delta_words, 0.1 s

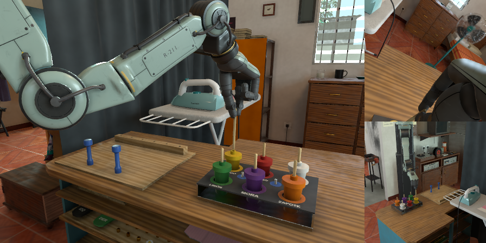R 146 134 678, 5 100 4, 74 -7 67, 0, tips 19 45 149, 22 67 150, 8 53 81, -14 50 72. Base. Camera 349, 0 23 97, 100 1 0

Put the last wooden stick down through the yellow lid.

R down 5t501504499i500495499m500500499r500500499 B500500500
